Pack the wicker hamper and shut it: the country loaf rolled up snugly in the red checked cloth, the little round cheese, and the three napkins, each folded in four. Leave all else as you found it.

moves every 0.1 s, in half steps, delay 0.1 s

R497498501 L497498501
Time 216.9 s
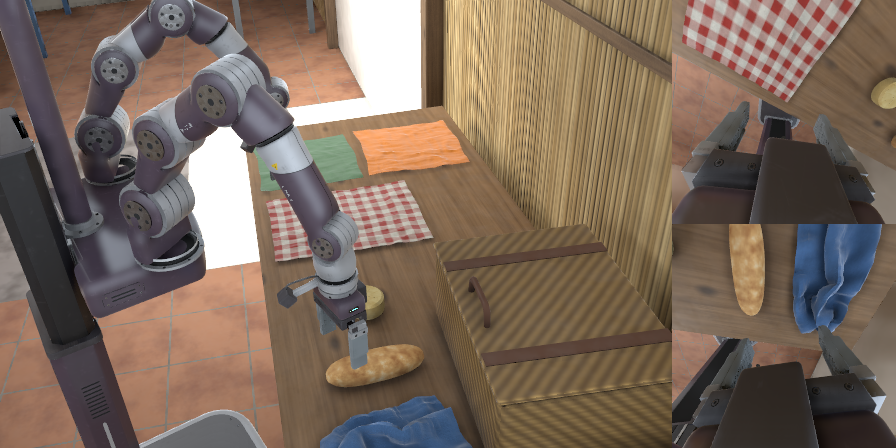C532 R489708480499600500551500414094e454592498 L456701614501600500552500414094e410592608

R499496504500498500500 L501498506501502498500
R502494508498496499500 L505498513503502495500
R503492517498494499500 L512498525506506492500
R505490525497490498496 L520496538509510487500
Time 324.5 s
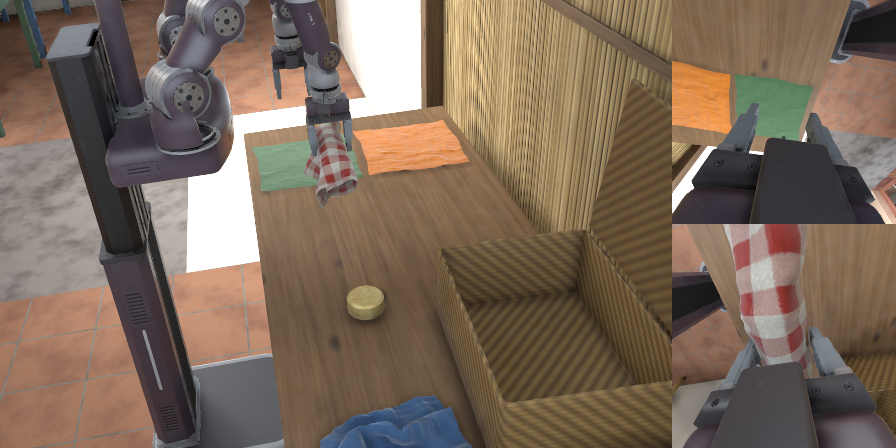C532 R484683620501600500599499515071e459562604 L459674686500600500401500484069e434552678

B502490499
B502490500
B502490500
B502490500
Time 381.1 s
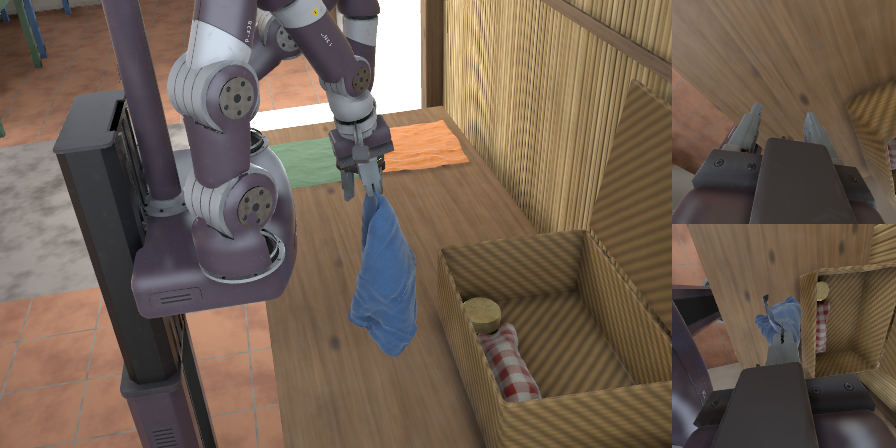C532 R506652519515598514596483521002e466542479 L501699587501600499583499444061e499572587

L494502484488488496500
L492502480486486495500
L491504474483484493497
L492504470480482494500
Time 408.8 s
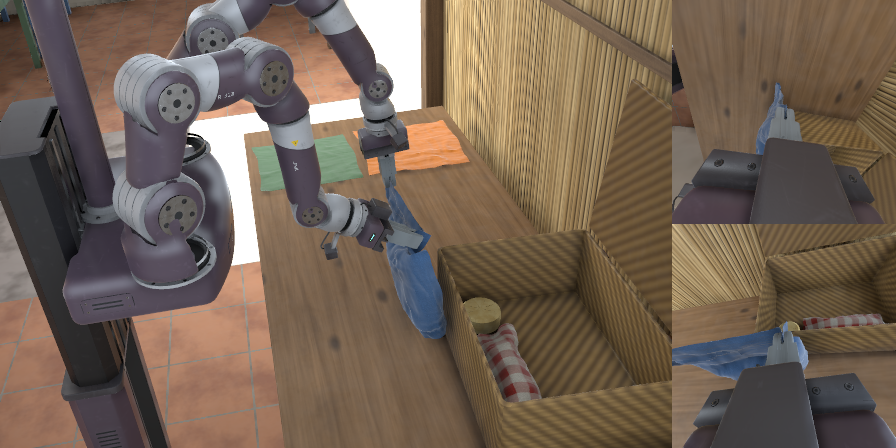C532 R526687526582553522524503403002e465590502 L516685579509600502598490518002e472571572

R495524497501500503500 L494522498
R488522496 L487520498
R481520496499500504500 L481518499
R475520497498500506500 L477518498
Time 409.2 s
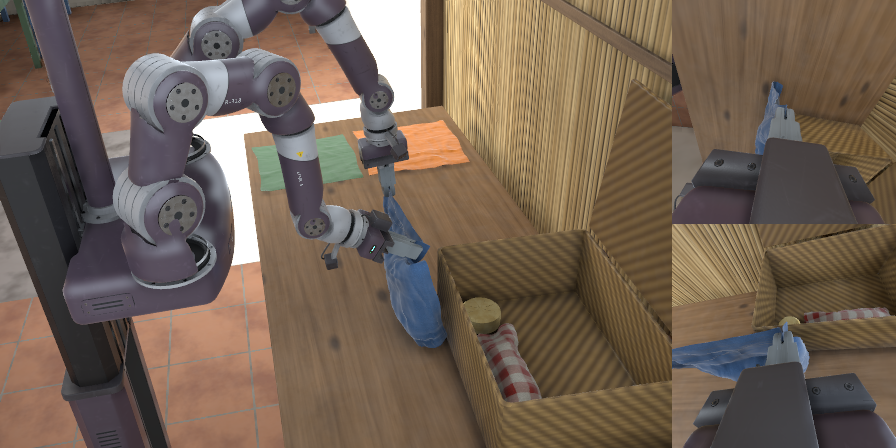C532 R525692526581554523524504403002e466593503 L515690579508600502598491518002e473574572

R472520498498500506500 L472520498
R470520498497500508500 L468520500
R468520497499502509500 L467518499
R468520497499502509500 L467518499
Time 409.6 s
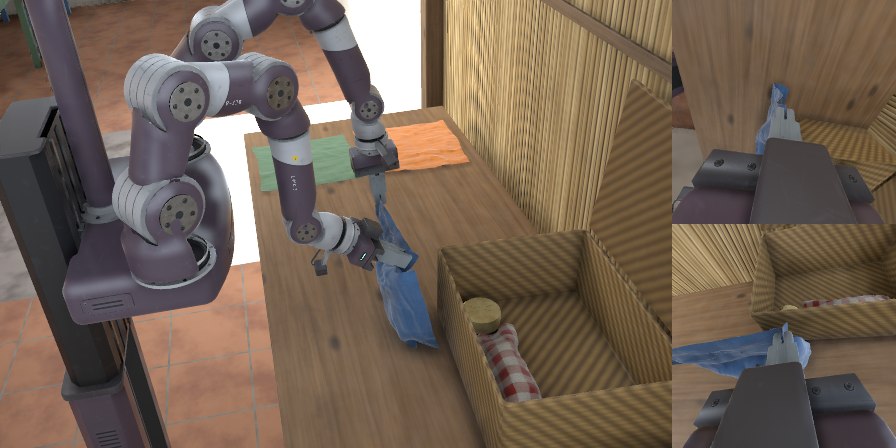C532 R520696526578558522524504403002e465594505 L510694579509600502598491518002e474575573

R468520497497500508500 L468518497
R471520497497500508500 L470520498
R472520498499500509500 L472520498
R475520497499500509500 L474520499
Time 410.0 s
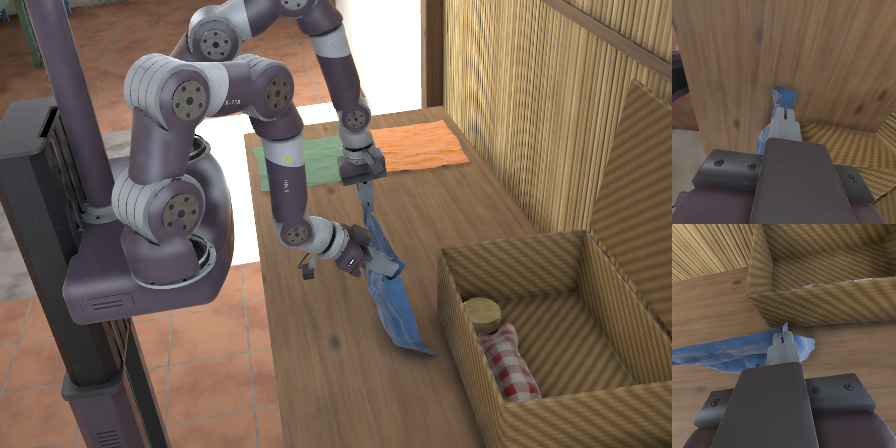C532 R513701525575563521524504403002e463596508 L503699579509600502598491518002e474576573

R475520497499500509500 L474520499
R475520497496500509500 L474520499
R475522497496500509500 L474520499
R475522497499500509500 L475520497
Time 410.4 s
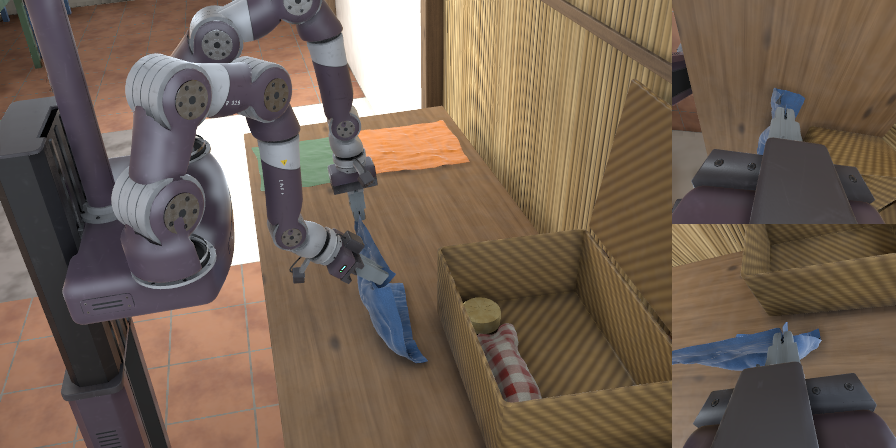C532 R507706525570569519524503403002e462598510 L497704579509600502598491518002e476580575

R472520498499500509500 L475520497
R475520497498500510500 L474518499
R475520497498500510500 L474518499
R475520497499500509500 L475518497
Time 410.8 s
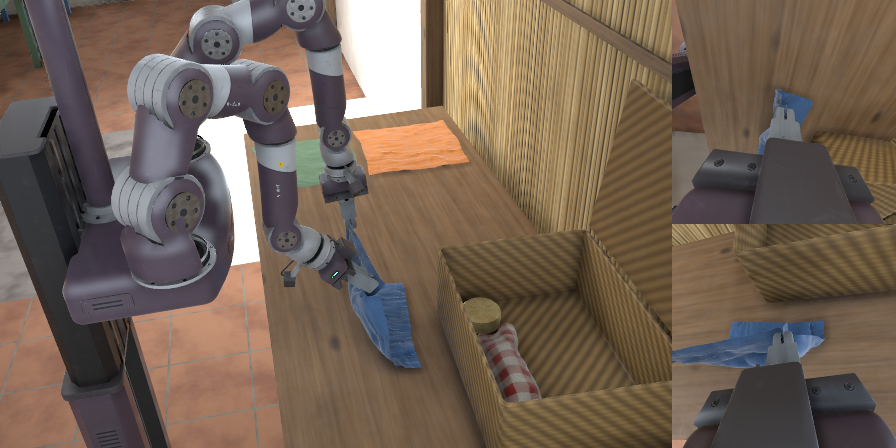C532 R502711525565574518523504403002e461599511 L492709578509600502598491518002e477584575

R475520497498500510500 L475520497
R475520497498500510500 L475520497
R475520497498500510500 L472520498
R472522498496500512500 L471522497
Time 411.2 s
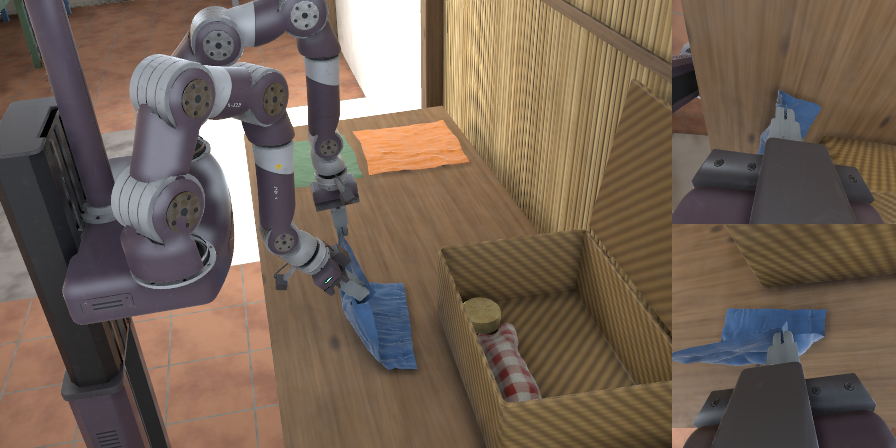C532 R497716525559579517523504403002e460601513 L487714578508600502598491518002e478588576

R471524497495500514500 L471522497
R470524494496500512500 L471522497
R472520495496502512500 L472520495
R473518496496502512500 L473518496
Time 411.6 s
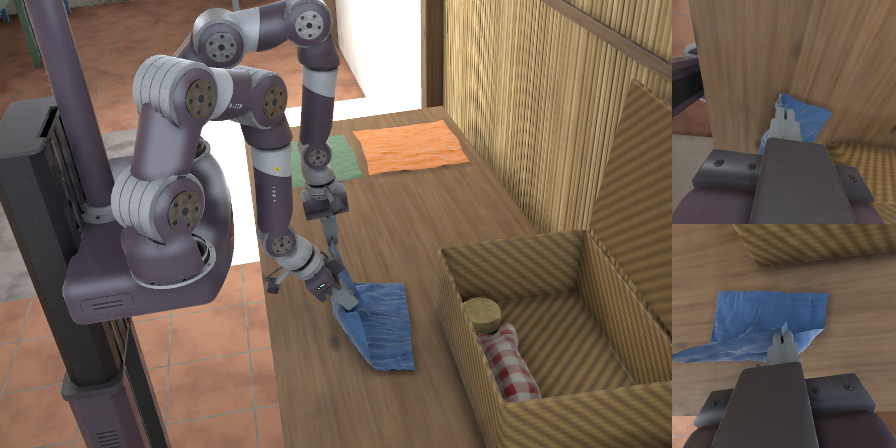C532 R491721524552584515523503403002e459603515 L481719578508600502598491518002e479593577

R478516497498500510500 L480514498
R485512497500500507500 L484512499
R490508498499500504500 L490508498
L494502498
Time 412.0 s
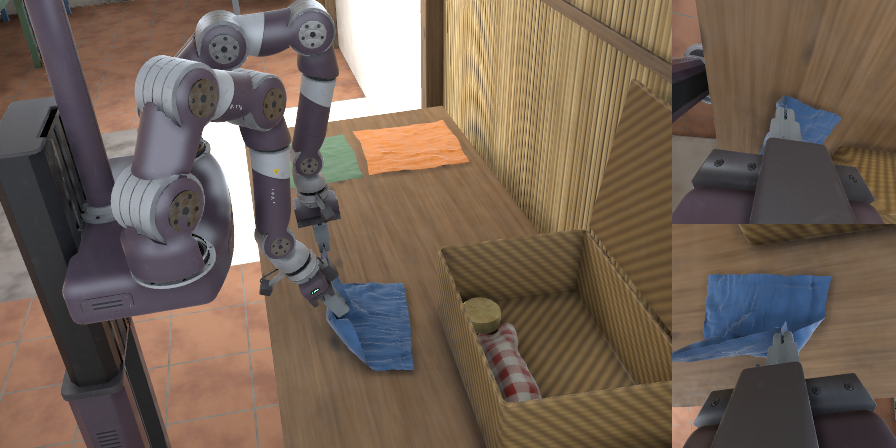C532 R487724524546588513522503403002e459604516 L478722577508600502598491518002e480596578

hold
hold
hold
R499498497501500503500 L501498498
R501498496502500504500 L502496497500502500500
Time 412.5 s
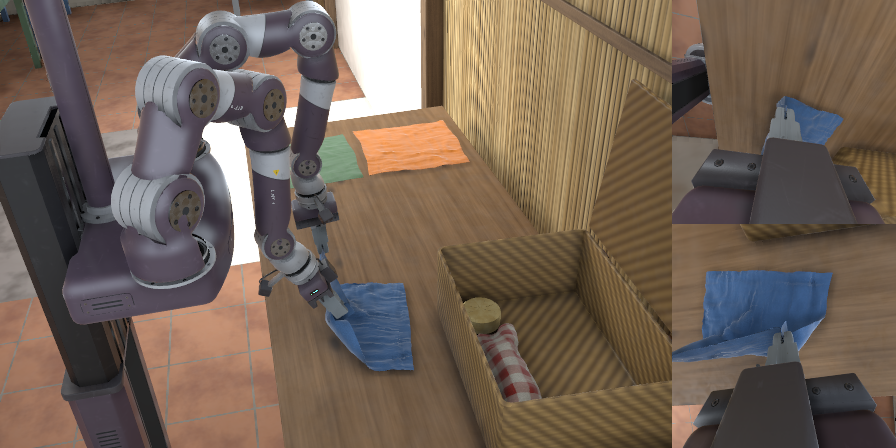C532 R487725524546588513522502403002e459604516 L477723577509600502598491518002e480597578

R503498495503500507500 L505496496
R505498493504500508500 L511496495500502500500
R507496493505500511500 L513496495500504500500
R506496492505502513500 L515496493
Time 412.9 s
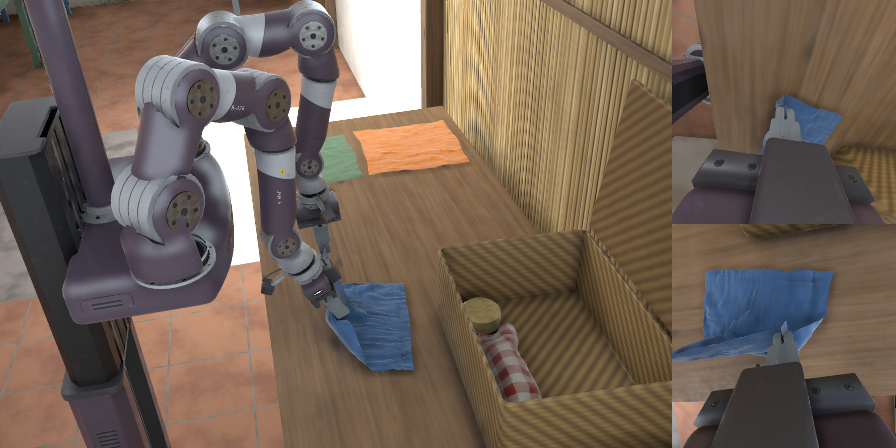C532 R488725523541590515522506403002e463603512 L479722577508600502598491517002e480596577

R508496491507502515500 L515496493501504503500
R510496490505502513500 L517494493501504503500
R511498491505502513500 L520494492500504500500
R513498492504502512500 L519496494500504500500
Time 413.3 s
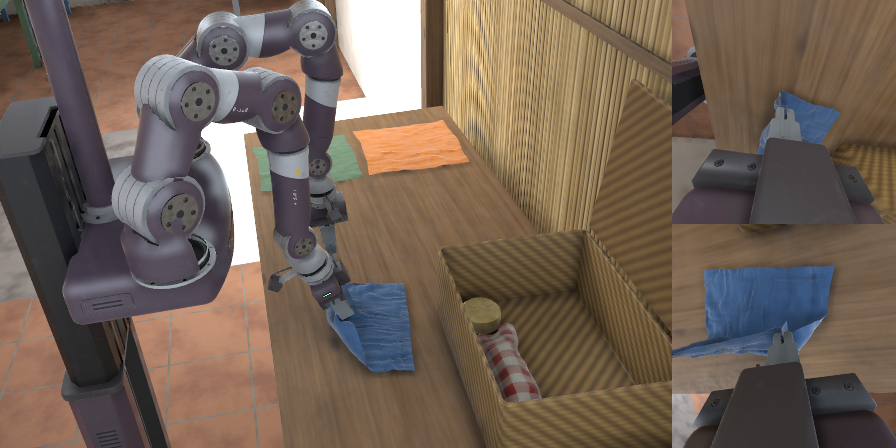C532 R490724522532593518521512403002e466601507 L482722575507600502599493514002e481595575

R511498491501502513500 L519498494499506502500
R511498491499502512500 L519498494
R516502491496502509500 L522500493499504502500
R520504492493504510500 L525502493501504503500
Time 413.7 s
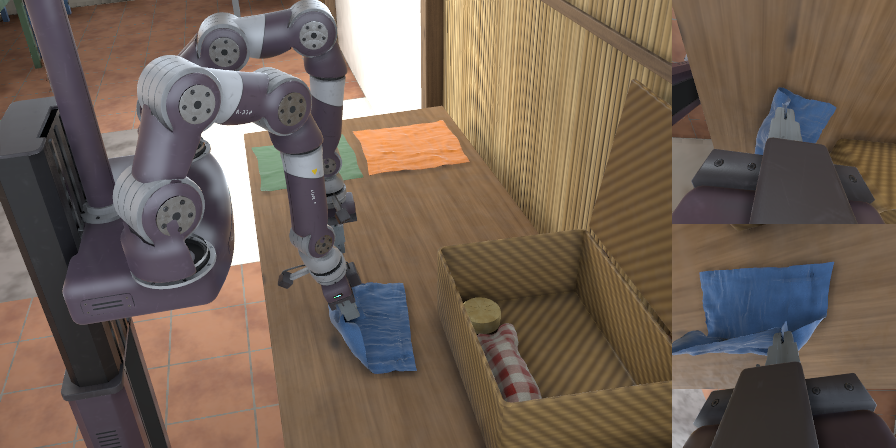C532 R492724520523595519518515403002e471600503 L487721574506600501599493511002e481595573

R521506490492506512500 L526504494501504503500
R524506490492504509500 L529504493499504502500
R523508492490504508500 L529504493499504502500
R522508493492506509500 L527506492501504503500
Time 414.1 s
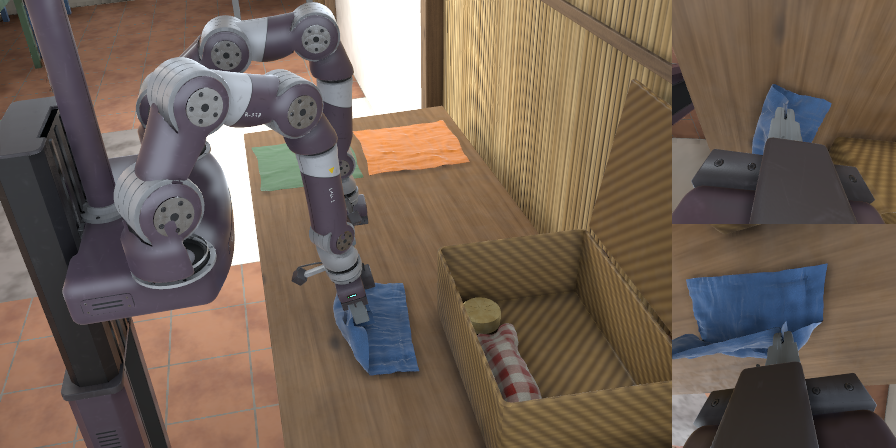C532 R497726519517598513514511402002e475601502 L493723573505600501600495508002e483596572

R523508492492506509500 L526508494501504503500
R521510490494504508500e528514502 L525508495502504501500
R520510492495504507500 L523510494502506501500
R519512494494504508500 L525514493
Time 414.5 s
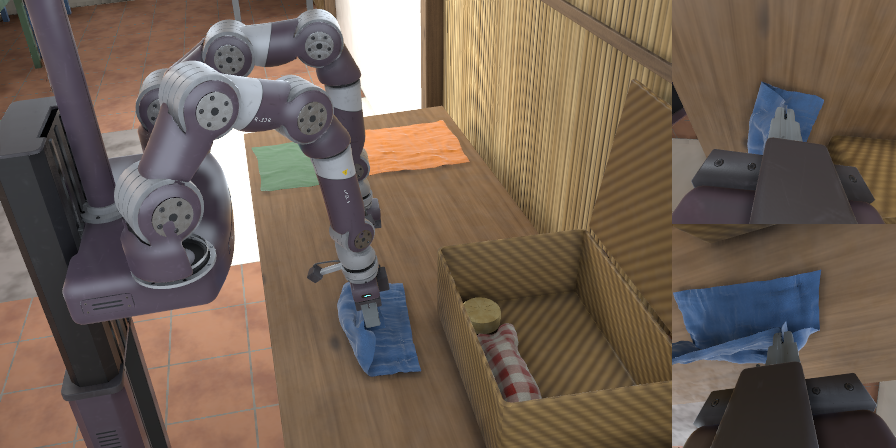C532 R502728518511599507510506401002e479604503 L499724572503600500600497505002e484599570

R520512492494504508500 L525514493499504502500
R517514493495504507500 L523516494499504502500
R516514494497504505500 L521516495501504503500
R516514494498504503500 L521516495
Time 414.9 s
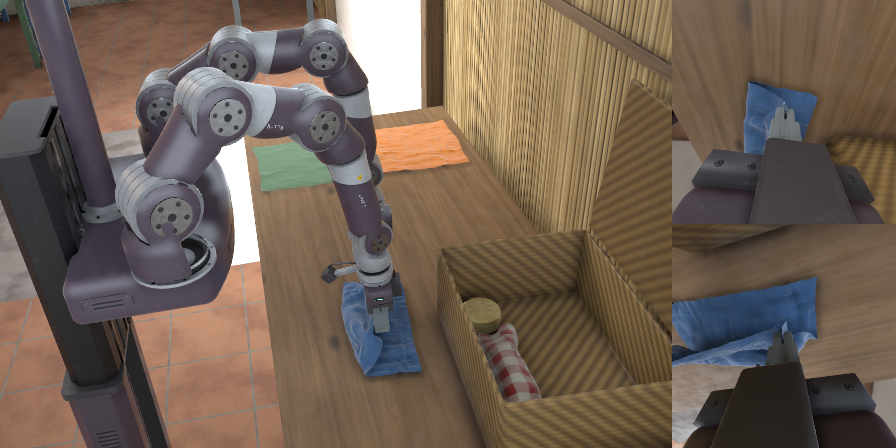C532 R507731516505600503507503400002e483608503 L505728570501600500600499502002e486604569

R515516493498502503500 L521518495499502502500
R513516495498502503500 L519520494499502502500
R513516495498504503500 L518520495
R515518496 L518520495501502503500
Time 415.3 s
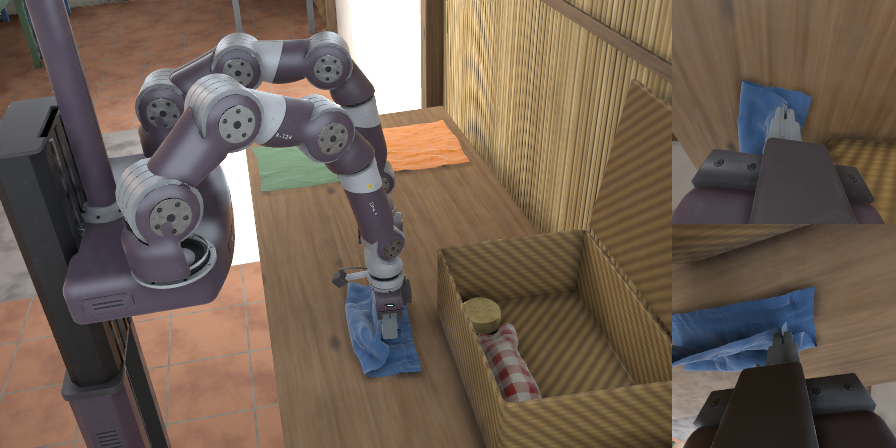C532 R510735515502600501505501400002e486613502 L510732569499600500600501501002e488609568

R512518496499502502500 L518522495
R509520497 L517522497501500503500
R509520497 L511524498501500503500
R508522498 L510526500501500503500
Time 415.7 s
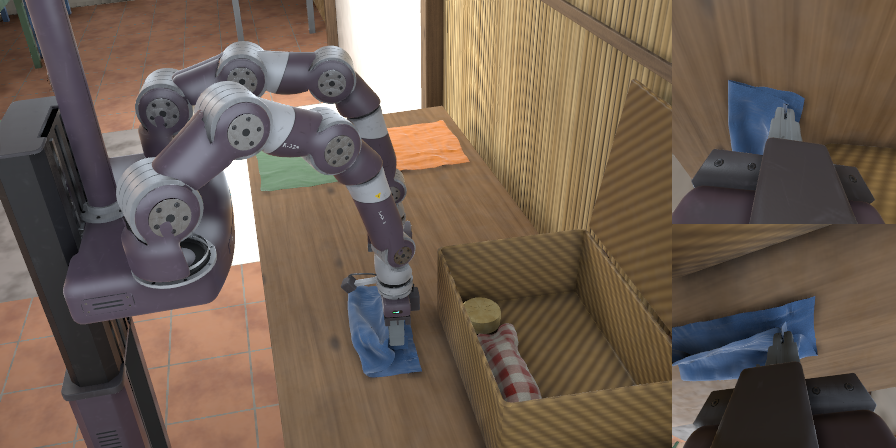C532 R514740515500600500503500400002e488619501 L514738568496600500600504500002e489618567

R507524500 L510526500499500502500
R506524499 L507524500499500504500
R504518498 L504520501
R503512499 L503514499
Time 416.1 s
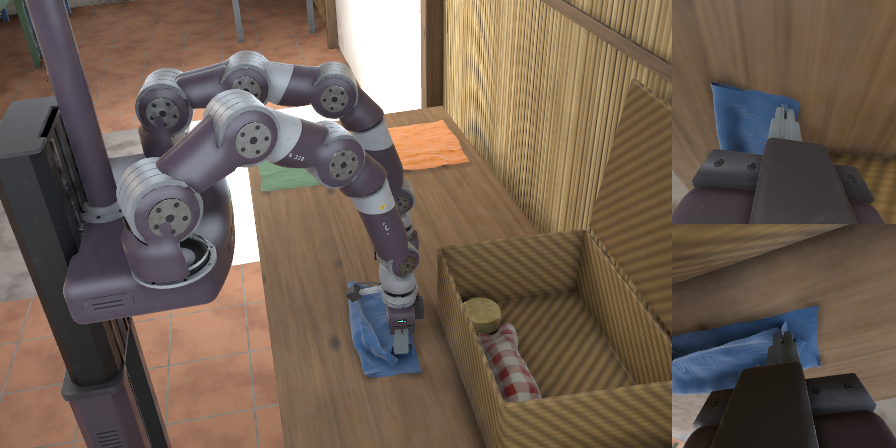C532 R516745515500600500504500400002e489625501 L517744568493600500600507500002e489625567

R501506498 L498506499500500500500
L498500499
hold
hold
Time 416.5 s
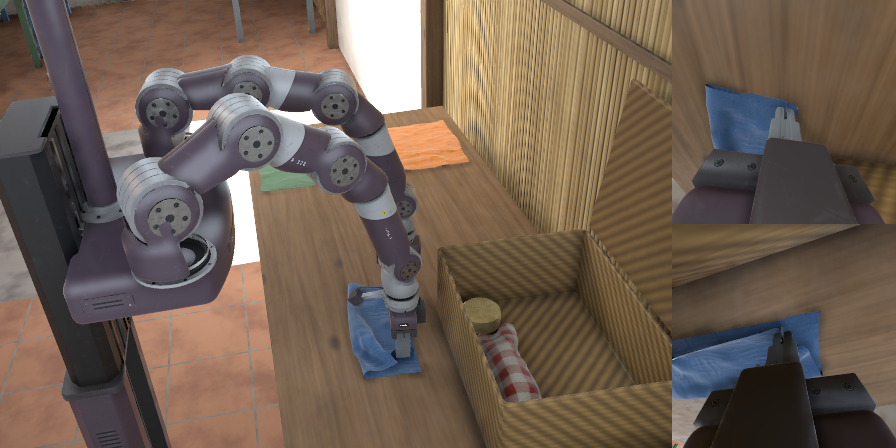C532 R516747515500600500504500400002e489626501 L517746568493600500600507500002e489626567

R498502499 L498500499499500497500
R498504499 L500500500499500494500
R498506499 L499500502500500493500
R500506500 L499500502501500491500
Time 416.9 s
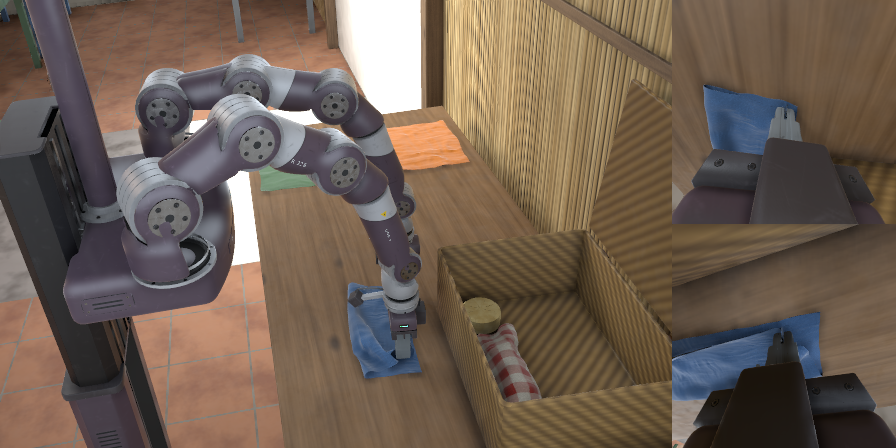C532 R516748515500600500504500400002e490627501 L517746569496600500600504500002e489626567

L500502500500500493500
R500500500500500500505 L498502499501502496510
R499500497 L500500500501500498508
R499500494500500500509 L504498501500500500511
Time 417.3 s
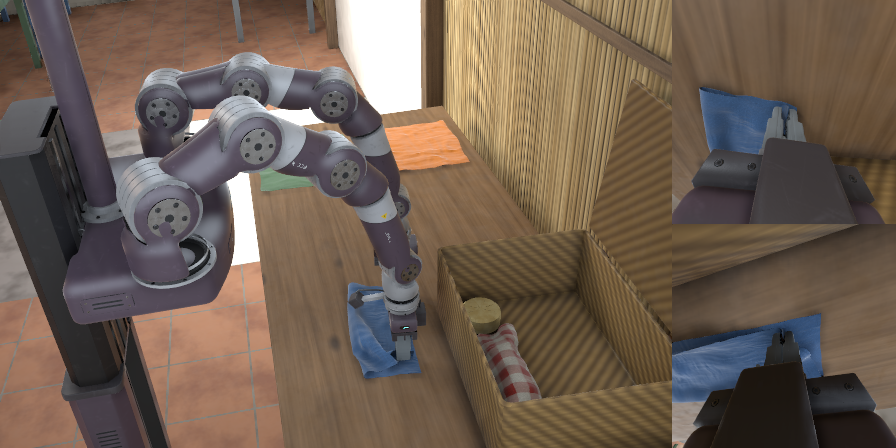C532 R516748515500600500504500400005e490627501 L517747569500600500600500500012e489625567

R498498492 L508498498
R500498490500500500508 L507498497500500500507
R500498490 L507498497
R497498491500500500507 L510498500
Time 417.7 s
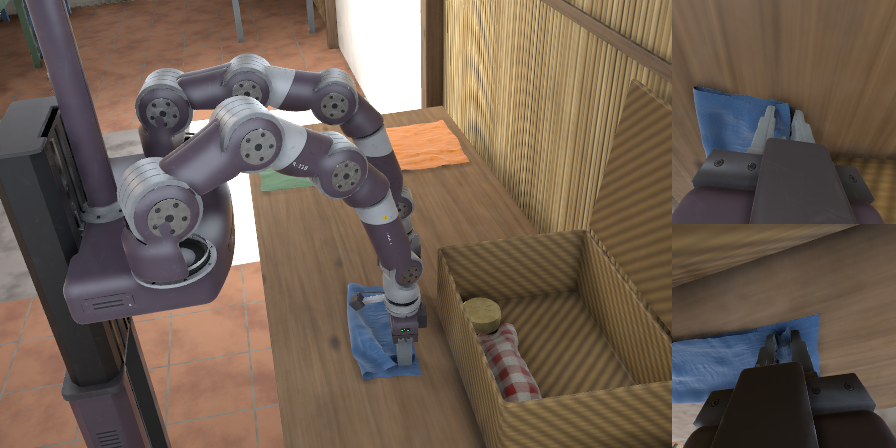C532 R517748513499600500504500400022e490627500 L519747568499600500600501500026e489626567

R497498491 L512498501
R498500492500500500509 L510498502
R498500492 L513498502
R498498489500500500506 L515498503
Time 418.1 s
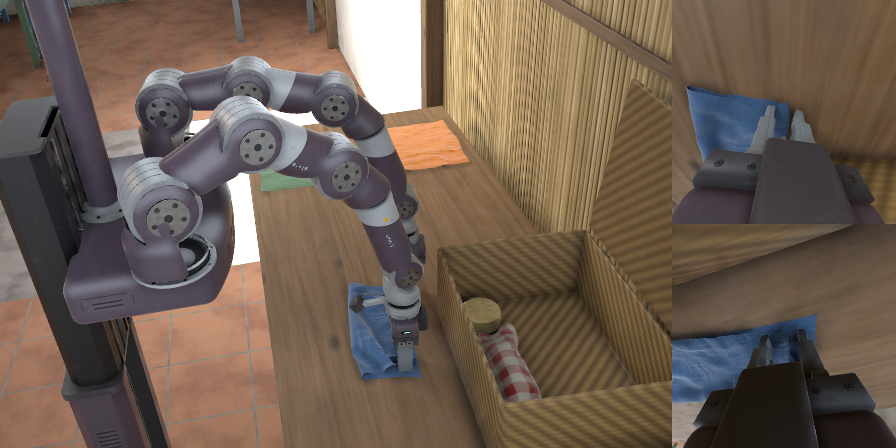C532 R517749511499600500504500400038e490627499 L522747569500600500600500500026e489628567

R498498489 L515498503
R498500492 L515498503
R499498494 L510498500
R498496496 L507496500
